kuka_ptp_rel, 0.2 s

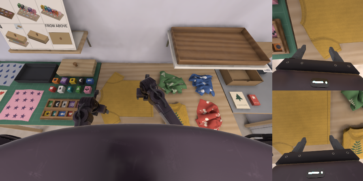R joints -2 5 -30 103 0 -94 31, 410 -58 942, 10 0 -99, 0 -100 0, 82. L joints -27 -4 8 115 -11 -82 -8, 330 244 893, 10 -1 -99, -18 -98 -1, 82. Torso joints 911. Base. Head 0 62. Camera 117 1 1603, 47 0 -88, 0 -100 0

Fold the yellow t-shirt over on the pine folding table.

R: PTP_REL {A1 -3.44, A2 5.36, A3 -2.94, A4 2.05, A5 1.24, A6 6.52, A7 2.74}
R: GRIP(77.8)
L: PTP_REL {A1 -4.94, A2 3.77, A3 -4.96, A4 0.74, A5 3.81, A6 7.35, A7 4.26}
L: GRIP(78.4)
